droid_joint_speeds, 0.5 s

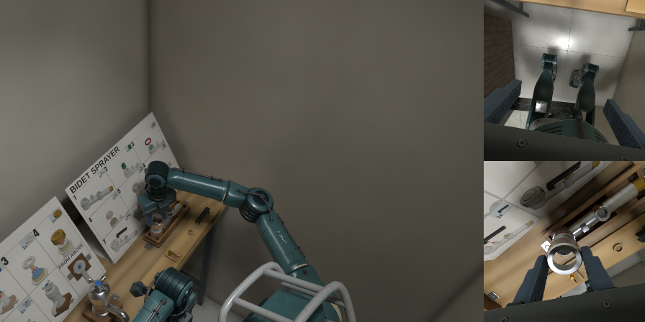R joints 102 30 -90 60 96 -101 49, 585 -231 945, 0 0 -100, -30 -95 0, 45. L joints 135 29 -87 111 136 -97 86, 280 67 1081, 0 0 -100, 0 -100 0, 110. Torso joints 264. Base. Camera 12 428 2116, 31 -64 -71, -82 -55 14

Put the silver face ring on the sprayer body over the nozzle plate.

[-0.01, 0.00, 0.00, 0.00, 0.00, 0.01, -0.02, 0.68, 0.00, 0.00, 0.00, 0.00, 0.00, 0.00, 0.00, 0.00, 0.000, 0.000, 0.000, 0.000]
